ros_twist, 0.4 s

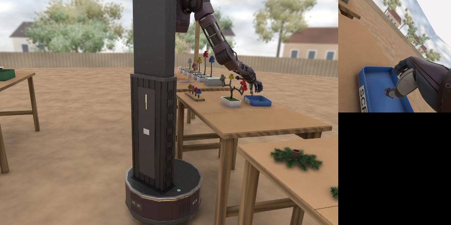R 517 -356 788, 24 -7 -97, 96 -13 25, 43, tips 13 11 105, 18 67 105, 4 68 105, -11 68 102, -23 69 92. Base. Camera -1098 -933 1119, 74 61 -29, 64 -77 2

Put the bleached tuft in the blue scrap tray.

twist: {linear: {x: -0.093, y: 0.098, z: 0.182}, angular: {x: -0.19, y: 0.13, z: 0.25}}
gripper: {position: 0.044}
thumb: {thumb_x: 0.000, thumb_y: 0.000, thumb_z: 0.000}
index: {index_x: 0.000, index_y: 0.000, index_z: 0.000}
middle: {middle_x: 0.000, middle_y: 0.000, middle_z: 0.000}
ring: {ring_x: 0.000, ring_y: 0.000, ring_z: 0.000}
little: {little_x: 0.000, little_y: 0.000, little_z: 0.000}
cmd_vel: {linear: {x: 0.000, y: 0.000}, angular: {z: 0.000}}
